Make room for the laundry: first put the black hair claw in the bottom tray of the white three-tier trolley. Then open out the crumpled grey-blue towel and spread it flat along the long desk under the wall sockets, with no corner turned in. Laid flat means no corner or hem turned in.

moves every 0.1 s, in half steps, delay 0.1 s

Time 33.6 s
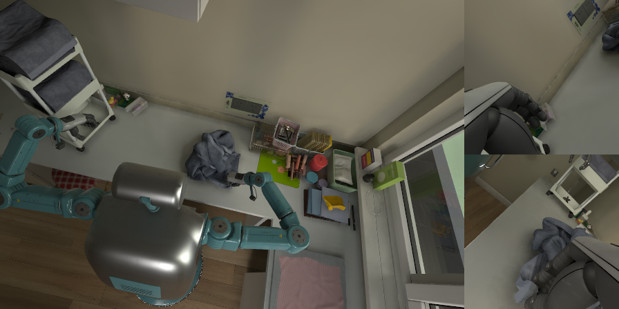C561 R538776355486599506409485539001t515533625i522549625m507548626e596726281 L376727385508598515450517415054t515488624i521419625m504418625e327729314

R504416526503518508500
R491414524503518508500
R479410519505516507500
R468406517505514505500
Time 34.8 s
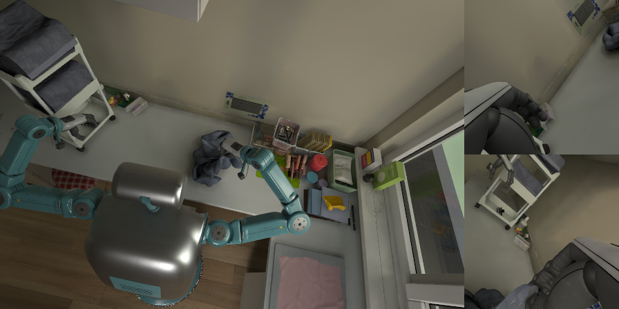C561 R521716368478595522431468565001t514533625i522549625m507549627e594714300 L376727385508599515450517415054t515488624i521419625m504418625e327729314

R458406514507514505500
R456410515507516505500
R452416517507516507500i496480490
R446428520505514507500e463444538
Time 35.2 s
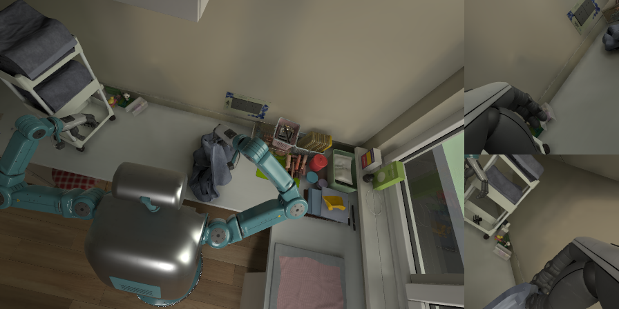C561 R512695371477593529440463571001t514533625i522549625m507549627e588703312 L376727385508598515450517415054t515488624i521419625m504418625e327729314

R441444523505512505500e459444535
R433460528505510505500
R426476531505506505500
R419494537505502505500
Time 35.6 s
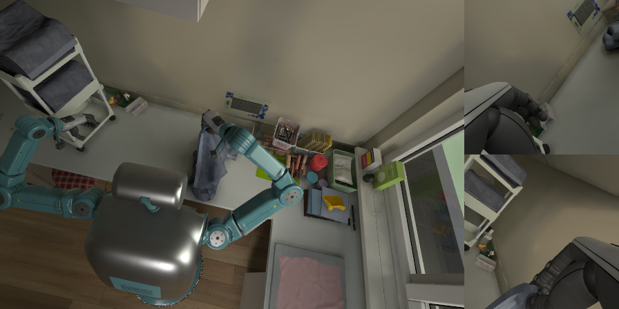C561 R499682377475591534449458575001t513533625i522549625m507549627e579692321 L376727385508598515450517415054t515488624i521419625m504418625e327730314

R413506539505500505500
R407516542503502506500e444480547
R405518543503502506500e440482545
R405520541503502506500e438486544
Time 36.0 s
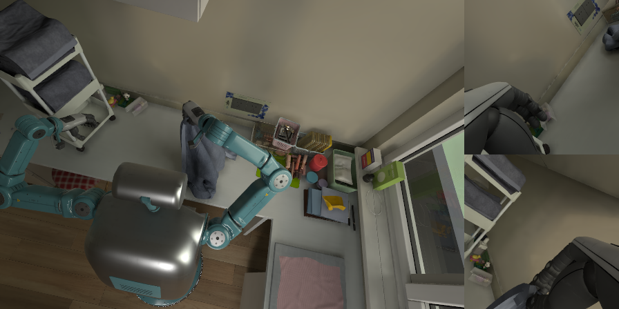C561 R480683385473589536452455575001t513533625i522549625m507549627e567686332 L377727386508599515450517415054t515488624i521419625m504418625e327729314

R407520542503502506500e432490545
R407520542505502505500e431494541
R405520541505502505500e425498540
R405520543503502506500e421500536
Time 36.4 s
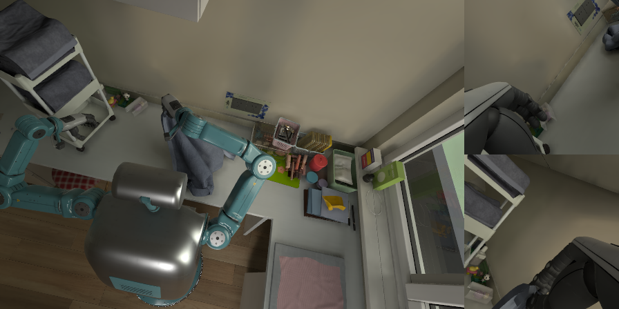C561 R459687394470587538454452575001t513533625i522549625m507549627e552684341 L376727385508599515450517415054t515488624i521419625m504418625e327729314

R405520543503502506500e418504533
R407520542503502506500e415508529
R413518539503502506500e420510522
R445510524e451508511
